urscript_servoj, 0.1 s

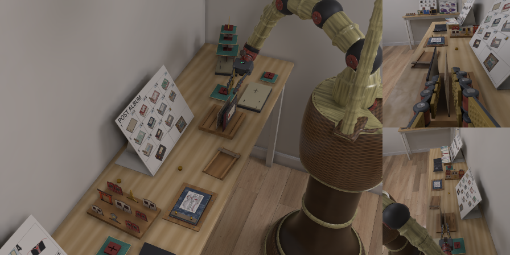R joints 22 71 20 62 52 92 22, 583 8 128, -23 94 -25, 97 23 -1, 18. Torso joints 412. Base. Camera -338 1459 1447, 46 -57 -67, -79 -62 -1
servoj([0.3909, 1.2363, 0.3478, 1.0838, 0.8990, 1.6012, 0.3829])
rq_move(219)
set_torso([0.412])
set_base([0.000, 0.000, 0.0000])

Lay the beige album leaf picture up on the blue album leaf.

servoj([0.3710, 1.2639, 0.3568, 1.0719, 0.9120, 1.5819, 0.3599])
set_base([0.000, 0.000, 0.0002])
